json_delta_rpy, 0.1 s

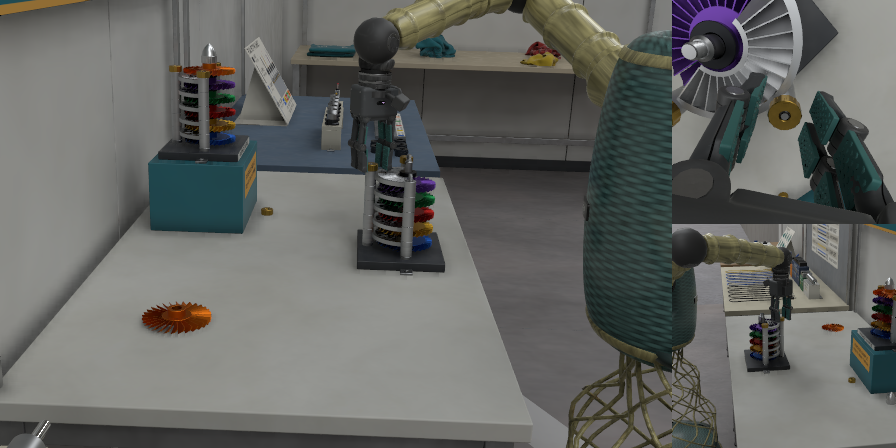R 590 -242 194, 0 0 -100, 81 59 0, 41. Base. Camera 365 1388 579, 17 -94 -30, -98 -19 3

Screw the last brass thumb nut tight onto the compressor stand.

{"arm": {"position": {"x": 7.8, "y": -5.9, "z": 9.0}, "rotation": {"roll": -0.4, "pitch": 0.0, "yaw": 1.5}}}
